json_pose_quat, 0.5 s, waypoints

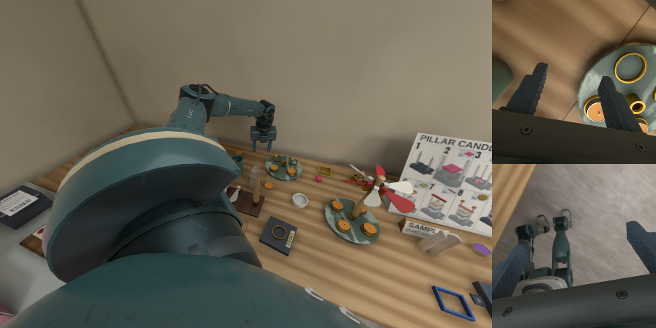R 411 -301 1296, 0 0 -100, 0 -100 0, 110. L 455 606 889, 5 10 -99, 88 -48 0, 57. Base. Head 61 41. Camera 70 74 1357, 37 66 -65, 87 -49 0
{"right": {"position": [0.411, -0.301, 1.296], "rotation": [0.000, -1.000, 0.000, 0.000], "gripper": 0.110}, "left": {"position": [0.455, 0.606, 0.889], "rotation": [0.027, -0.860, -0.508, -0.048], "gripper": 0.057}, "base": [0.000, 0.000, 0.000], "head": [1.061, 0.711]}

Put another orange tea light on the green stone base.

{"left": {"position": [0.394, 0.725, 0.858], "rotation": [0.056, -0.836, -0.539, -0.087]}}
